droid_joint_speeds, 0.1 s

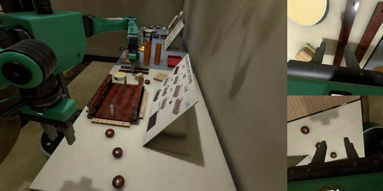R joints 102 68 -90 96 -84 100 -71, 567 -455 189, 0 0 -100, -99 -17 0, 43. L joints 87 68 -94 132 85 -86 -98, 422 290 46, 0 0 -100, -31 95 0, 46. Torso joints 535. Base. Camera 844 -609 514, -28 76 -58, 93 37 5

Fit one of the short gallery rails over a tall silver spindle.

[0.00, 0.00, 0.00, 0.00, 0.00, 0.00, 0.00, 0.61, -0.07, 0.16, -0.03, -0.03, -0.07, 0.07, -0.18, 0.59, 0.000, 0.000, 0.000, 0.00]
